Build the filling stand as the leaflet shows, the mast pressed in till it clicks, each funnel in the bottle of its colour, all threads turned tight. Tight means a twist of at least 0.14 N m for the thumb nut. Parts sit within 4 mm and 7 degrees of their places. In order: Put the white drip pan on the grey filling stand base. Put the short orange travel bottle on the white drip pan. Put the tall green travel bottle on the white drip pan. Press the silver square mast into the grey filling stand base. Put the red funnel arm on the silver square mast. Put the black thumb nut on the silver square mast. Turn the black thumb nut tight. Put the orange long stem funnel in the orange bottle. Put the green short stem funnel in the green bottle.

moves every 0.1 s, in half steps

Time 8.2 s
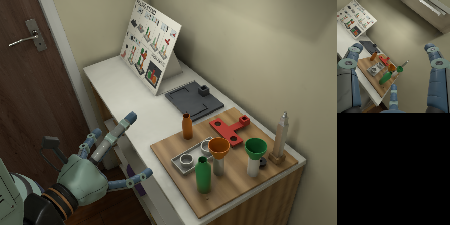C540 R463608348555507583583487446142t500418647i571541647m429541647e414523323

hold
B505500500
B518500502
B534500503
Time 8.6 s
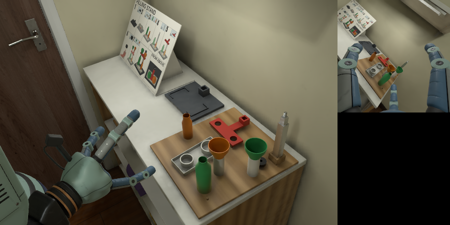C540 R466608350555506583583487446142t500418647i571541647m429541647e417523324

B546500504
B548499504
B543499504
B530500503
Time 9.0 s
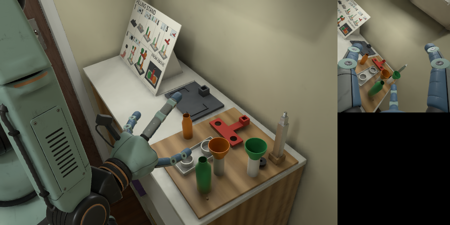C540 R486609361554507584584488447142t500418647i571541647m429541647e435523334

B514500501
hold
hold
hold
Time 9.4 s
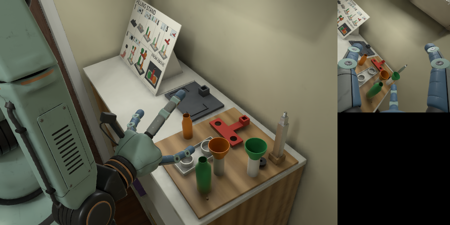C540 R486608361554506584584487447142t500418647i571541647m429541647e438523336

hold
hold
hold
hold
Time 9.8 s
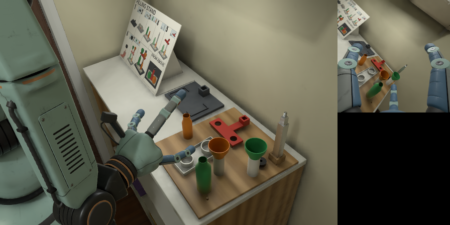C540 R486608362554506584584487447142t500418647i571541647m429541647e438523336

R500504500
R500518500e501518502
R497536499e498536507
R495546497500500500500e499548509
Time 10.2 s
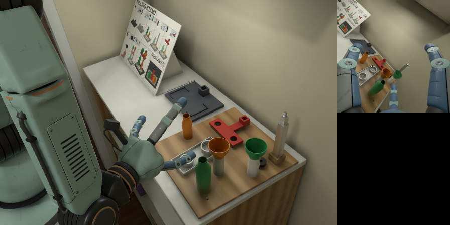C540 R486615362554507584584488447142t500418647i571541647m429541647e439527336

R497548499e502550506
R504546501e504548505
R504542501e502544506
R501532502e497536509
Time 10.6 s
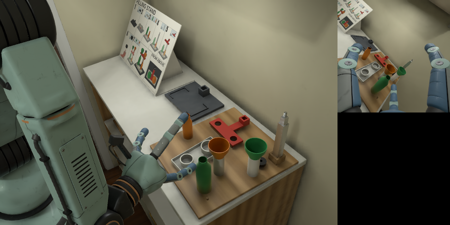C540 R486624362554507584584488447142t500418647i571541647m429541647e439538337

R501520502e492528513
hold
hold
hold
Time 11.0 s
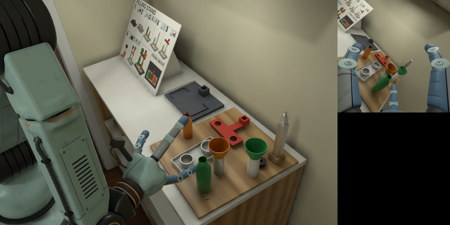C540 R486626362554507584584487447142t500418647i571541647m429541647e438541339

hold
hold
R503502510486500494500t500511500i491495500m509495500
R508502520469498489500t500512500i490494500m510494500
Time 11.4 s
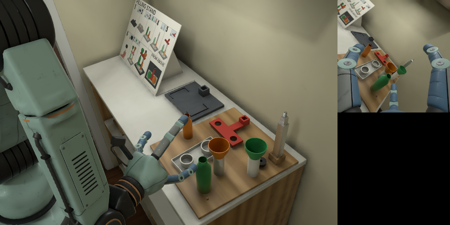C540 R487626363554511583584481449135t500425647i565538647m435538647e437540340

R510502532453496483500t500510499i491495499m509495499
R512504540443494480500t500507499i497498499m503498499
R513506542439490479500t500505500i496498500m504498500
R514506540437486478500t500498501i495497501m505497501
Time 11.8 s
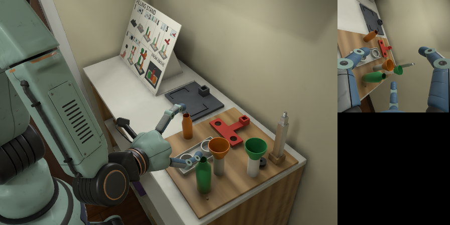C540 R490628372553537576581450469118t500434647i558534647m442534647e425532355

R514506540438482477500t500508502i480488501m520488501
R512508540439478479500t500502500i499499500m501499500
R511508541439474479500t500511500i488493500m512493500
R510508539442472480500t500497499i508505499m492505499
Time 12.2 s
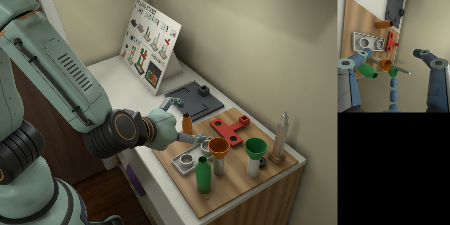C540 R493630381549561562572431511096t500440647i547527648m453527648e411528366

R511512536444468482500
R511514536444464482500
R509514535447460483500
R507516536449458484500
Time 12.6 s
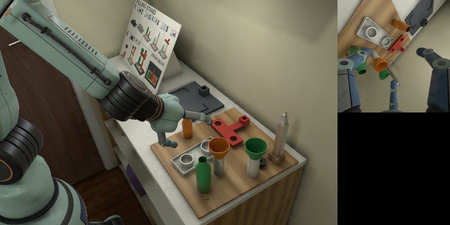C540 R495634388543578546552437557112t500435647i555532647m445532647e404527369

R506518534451454484500
R506520532452452486500
R503522529454450487500
R503524529458448488500
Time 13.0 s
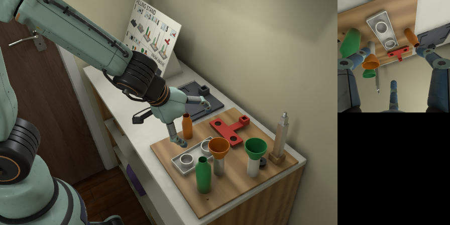C540 R496639395538587531517460590113t500435647i556532647m444532647e406527369

R501526529461446489500
R500530527462446491500
R499538525462446493500
R501546525463446495500
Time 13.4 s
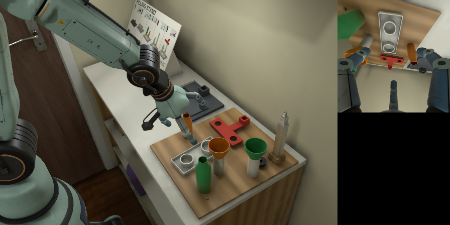C540 R496647400533592519476489596113t500435647i556532647m444532647e413529371

R501556523468448497500
R500564519472454498500
R499562511483468499500
R499550504491480499500
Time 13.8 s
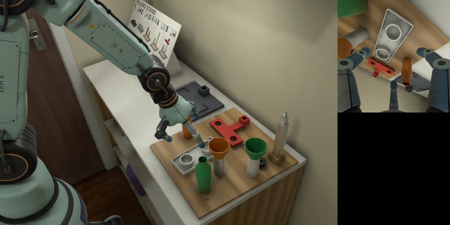C540 R496660404530595512448506585113t500435647i556532647m444532647e425533376

R498528501
R498510501
R500500500500500500500
R500500500
R502502499499500503500
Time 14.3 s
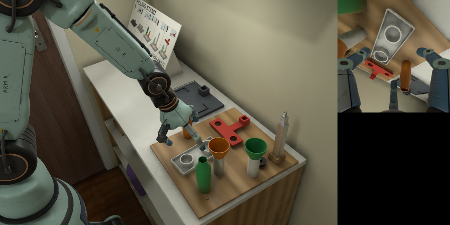C540 R496662404530595511446507584113t500435647i556532647m444532647e427535377

R505512496494500514500
R508522493489500526500
R512532492488502535500
R513540490487502538500
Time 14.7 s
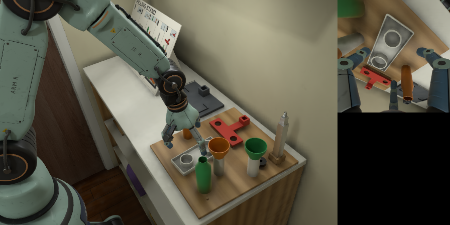C540 R497667402513599505446503584113t500435647i556532647m444532647e436539380

R513546488489500526500
R509548489495500512500
R504530492
hold
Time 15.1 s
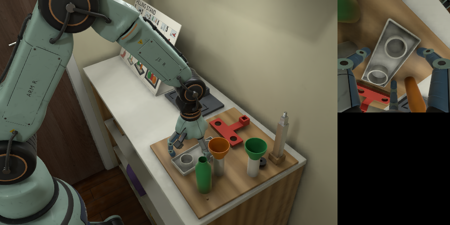C540 R499676400500600500446500584113t500435647i556532647m444532647e446547383

hold
hold
Rt500507500i495497500m505497500
Rt500513500i490494500m510494500
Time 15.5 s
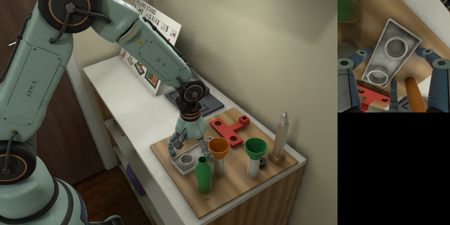C540 R499676400500600500446500584106t500439647i553531647m447531647e446547383

Ri490494500m510494500
Rt500507500i490494500m510494500
Rt500495500i498499500m502499500
Rt500501500i495496500m505496500
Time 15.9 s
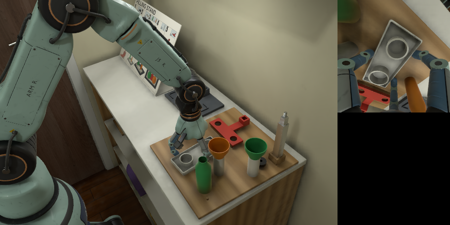C540 R499676400500600500446500584093t500442647i545527647m455527647e446546383

Rt500508500i491493499m509493499
Rt500509500i488492499m512493499
R500498500t500515499i485491498m515491498
R500486500t500517499i487491498m513490498
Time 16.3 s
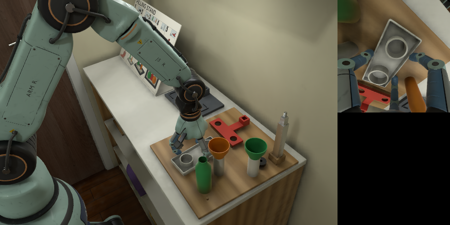C540 R499675400500600500446500584079t500443647i536525646m465525646e446546383

R499468503t500518498i491490498m508490498
R492442515t500516499i496489499m504489499
R488420529i498489499m503488499
R490404535500498500500i498488499m503487499
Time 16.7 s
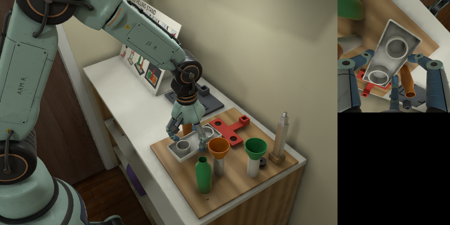C540 R497661404501600500446500584076t500444647i534524646m466524646e438541381

R494398540500494500500
R498416553498480501500i499488499m502487498
R497446566496464501500
R497470572498454501500i500488499m501487498
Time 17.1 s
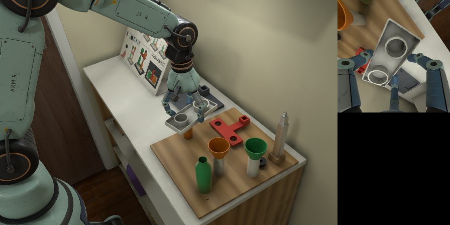C540 R496645417501600499430502571077t500442647i534523646m466523646e430537382

R497490570497448499500
R498502568497448499500i501488499m500488499
R498508568497446499500
R496510568499446496500
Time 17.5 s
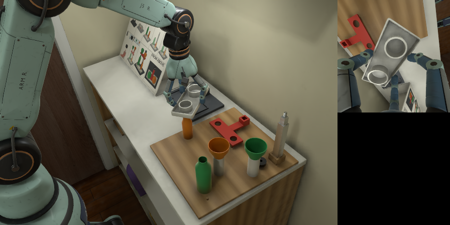C540 R495646432503600497407504537077t500442647i535522646m466523646e432540388

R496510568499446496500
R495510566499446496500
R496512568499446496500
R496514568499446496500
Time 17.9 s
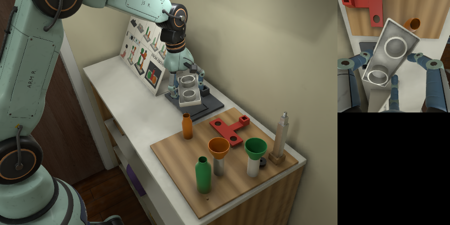C540 R494648447507600497400507497077t500442647i535522646m466523646e434544395

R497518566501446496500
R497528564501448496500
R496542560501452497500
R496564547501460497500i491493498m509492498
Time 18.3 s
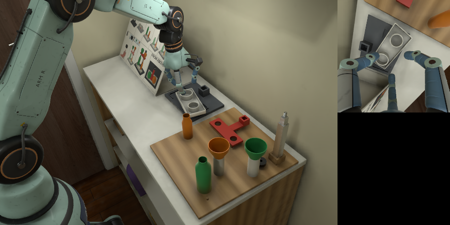C540 R494656461510600500409509459062t500457646i535512645m466513645e437550403

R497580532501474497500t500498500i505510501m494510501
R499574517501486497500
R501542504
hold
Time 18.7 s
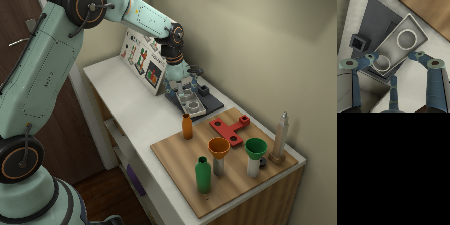C540 R494668464511599501414510451076t500454646i540523647m460523647e440556409

hold
hold
Rt500499500i501501500
R501500497499506503500t500487500i511507500m489506500
R505500494498514507500t500482500i516509500m484509500
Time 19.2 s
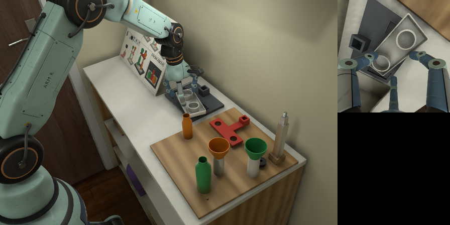C540 R494668464510599501413510453083t500450646i543525647m457525647e441556409

R505500494498514507500t500485500
R503498495497510505500
R502498493497512505500
R505500494497514505500
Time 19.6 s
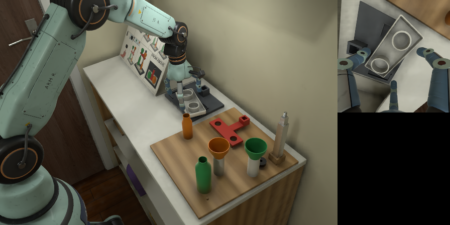C540 R494668462506600498408505461113t500435647i556532647m444532647e442558409

R505500494497512505500
R503500495497510505500
R503500495497514505500
R505500494497514505500
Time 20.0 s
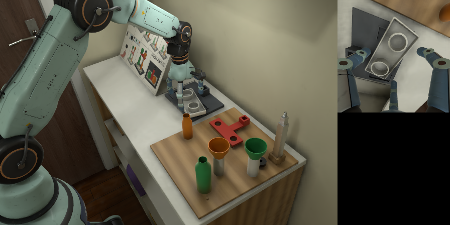C540 R495668461502600496404500471113t500435646i556532647m444533647e444559410

R503506495497510503500
R501514497
R500518500500500500500
R500518500
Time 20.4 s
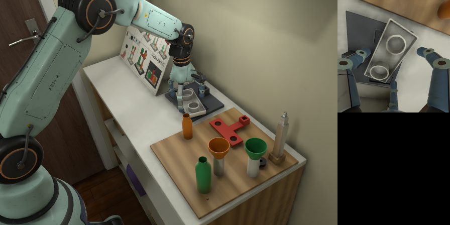C540 R495670460500600495403499475113t500435646i556532647m444533647e445561410

R500516500
R500516500
hold
hold
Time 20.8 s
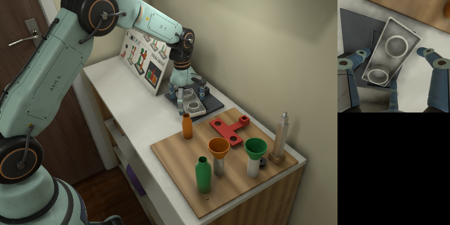C540 R495673460500600495403499475113t500435646i556532647m444533647e446562411

R500500500
hold
Rt500508500i495497500m505497500
R500502500t500514500i490494500m510494500
Ri490494500m510494500
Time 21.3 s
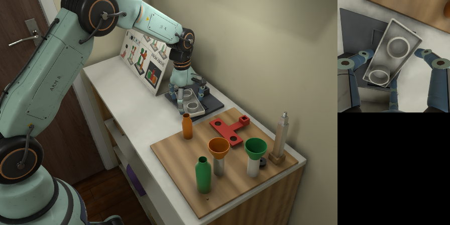C540 R495674460500600495403499475097t500445647i550529647m450529647e446563411

R500502500t500495500i490494500m510494500
Rt500495500i498498500m502498500
Rt500503500i495496500m505496500
Rt500514499i486492498m514492498
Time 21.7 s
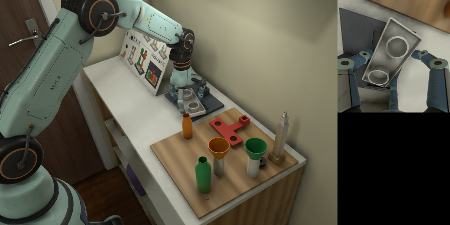C540 R495674460500600495403499475090t500442647i544525647m456526647e446563411

Rt500515499i484491498m516491498
Rt500516499i486491498m514490498
Rt500517499i492490498m508490498
Rt500516499i495489499m504490499
hold
Ri496488499m504489499
hold
Ri497488498m503489498
hold
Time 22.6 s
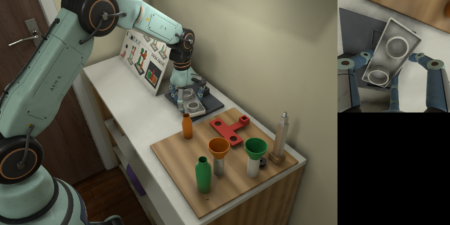C540 R495674460500600495403499475079t500443646i536524646m465524646e446563411

R500498500t500516499m502489498
R500486500
R499474503502496499500i498488499m501489499
R495480510504482492500
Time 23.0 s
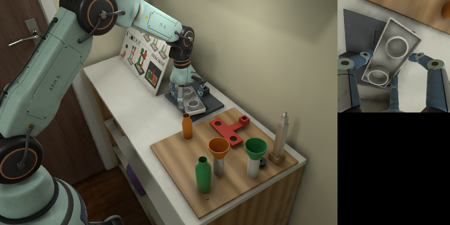C540 R495671460500600496404499473079t500443646i536523646m464523646e445561410

R489494518504468486500
R488502521506468486500
R490504516505474490500
R496502508505484494500
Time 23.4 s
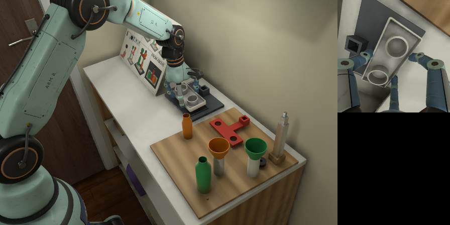C540 R493671464510599500412509453079t500443646i536523646m464523646e441558410

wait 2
Rm500489499
hold
R501502497498502501500
R503506497
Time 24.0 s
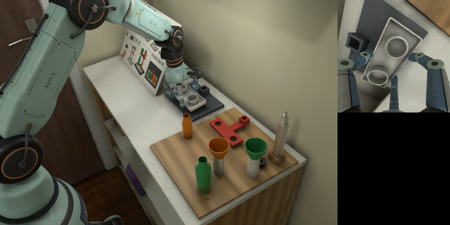C540 R493671464511599501413510451079t500442646i536523646m464523646e441558410

R503510497
R502510499
R501508502
R499504503502500499500
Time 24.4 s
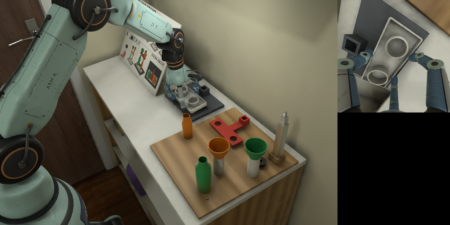C540 R494673464511599501413510452079t500442646i536523646m464523646e442559411

R498502501504500501500
R499504498505500503500
R499504498503500503500
R497502499499500504500
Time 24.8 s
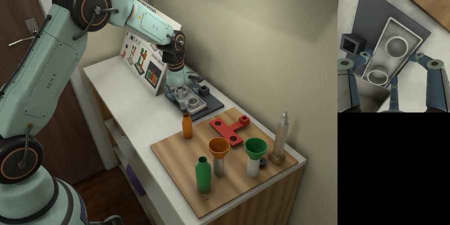C540 R494674464509600504413510452079t500442646i536523646m464523646e442559410

R500502500496500508500
R503504501493500513500
R503506501493500513500
R503504501496502508500
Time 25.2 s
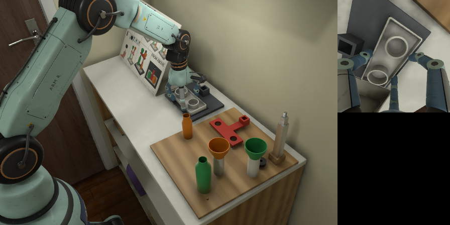C540 R494675464501600499413501451079t500442646i536523646m464522646e445562412

R502502499
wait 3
Rt500509500i499495500m501496500
Rt500499500i500499500m501500500
Rt500498500i502501500m498501500
Rt500496500i504502500m496502500
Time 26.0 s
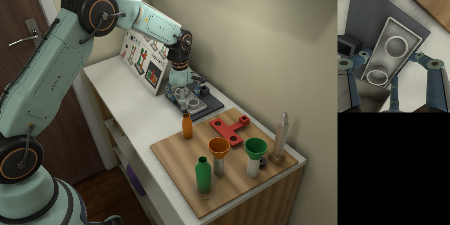C540 R494675464500600499412500452083t500439646i537524646m464524646e445563412

Rt500491500i516508500m484508500
Rt500487500i521510500m479510500
Rt500495500i515507500m485507500
Rt500503500m493503500
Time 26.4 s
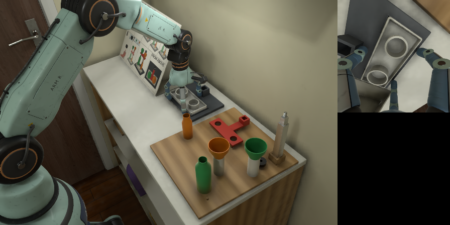C540 R494675464500600499412500452117t500430646i556533647m445533646e445563412

Rt500506500
hold
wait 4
R500474500t500512500i490494500m511493500
R500448500
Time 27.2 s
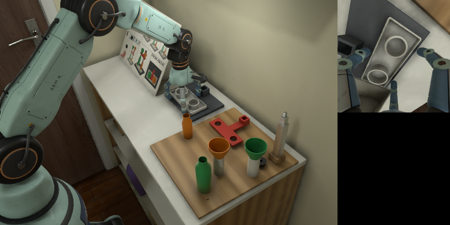C540 R494673464500600499412500452109t500438646i554532647m446532646e445562412

R499432490503502497500i490494500m511493500
R499424477508506491500t500504500i490494500m511494500
R500428454517516482500t500503500i490494500m511494500
R500440433526524475500t500505500i490494500m510494500
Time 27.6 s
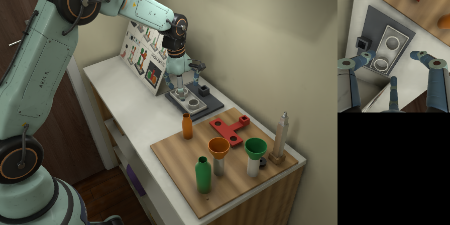C540 R494658459508599506410510458081t500448646i541524647m461523646e438550402

R497448417526528477500t500507500i490494500m510494500
R497454411524530482500t500512500i490494500m510494500
R501454408515532489500t500512500i490494500m504498500
R501456403509532495500t500512500i495497500m504498500
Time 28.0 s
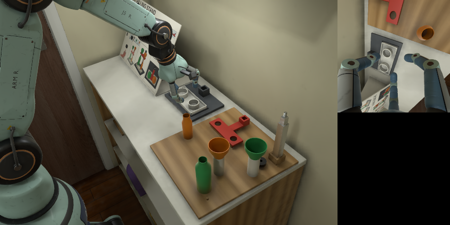C540 R494646440526595520406529483055t500460646i529517647m471517646e425535384

R503472401504534501500t500511500i497498500m503498500
R503496407504532505500t500502500i495497499m506496499
R502526441501522504500t500503500i499499500m502499500
R502544472499510503500t500503499i496497498m503498499
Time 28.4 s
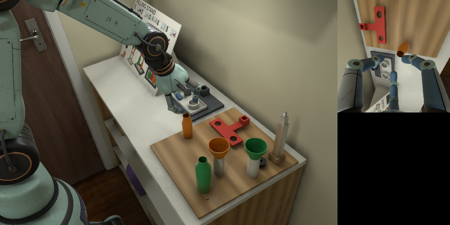C540 R495645422529594518404528505043t500467646i524514646m476514646e419531377

R502532493t500508498i492495497m507496497
Rt500501500i499499500m502499500
Rt500499501i504503501m497502501
Rm495503502
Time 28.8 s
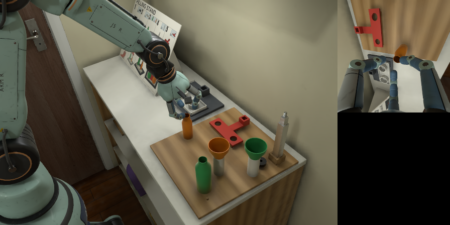C540 R495649421528595517404528506037t500471646i522512646m478513646e421532378

R500504500
R497520499500502500500i501501501
R497538499
R500552500
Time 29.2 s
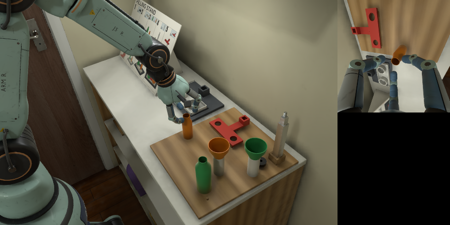C540 R495654420528595516404527507043t500470646i525515647m475515646e424533379

R500560500
R500552500
R498540501
R497522499
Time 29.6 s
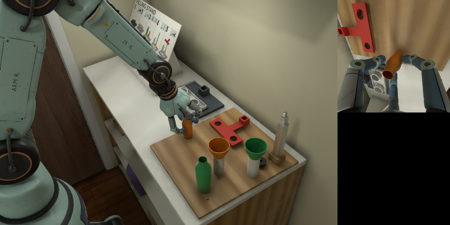C540 R495665421528595516404527506043t500470646i525515647m475515646e431538383

hold
R500500500
hold
Rt500504500i495497500m504498500
hold
